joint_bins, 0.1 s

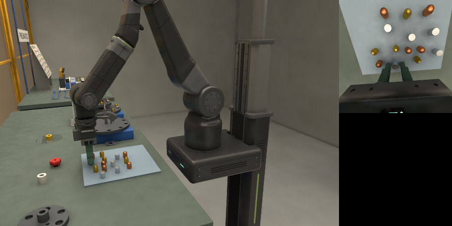R joints -7 39 102 0 39 7, 484 -11 28, 0 0 -100, 0 100 0, 26. Torso joints 480. Base. Camera 503 847 417, -33 -90 -27, -94 34 -2

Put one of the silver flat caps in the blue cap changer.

128 128 128 128 128 128 19 128 128 128 128
